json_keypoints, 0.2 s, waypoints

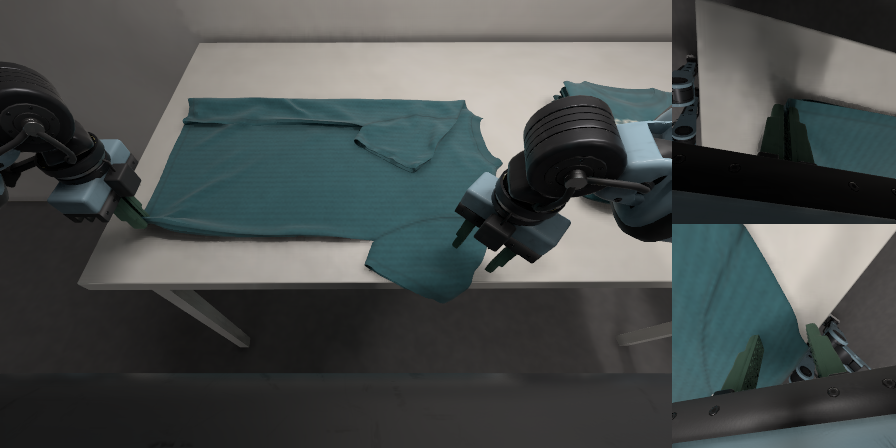R 409 -217 834, 0 0 -100, -71 -70 0, 48. L 470 326 834, 0 0 -100, 100 1 0, 4. Base. Head 0 57. Camera 205 0 1229, 54 0 -84, 0 -100 0
{"right": {"points": [410.0, -217.1, 954.0, 433.6, -193.0, 834.0, 385.3, -240.3, 834.0]}, "left": {"points": [470.0, 326.4, 954.4, 481.7, 326.2, 834.4, 458.1, 326.0, 834.4]}, "base": [0.0, 0.0, 0.000], "head": [0.000, 0.998]}

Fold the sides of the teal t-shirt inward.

{"right": {"points": [410.0, -217.1, 945.0, 433.6, -193.0, 825.0, 385.4, -240.3, 825.0]}, "left": {"points": [469.6, 326.5, 954.4, 481.2, 326.2, 834.4, 458.3, 326.0, 834.4]}, "base": [0.1, 0.0, 0.000]}
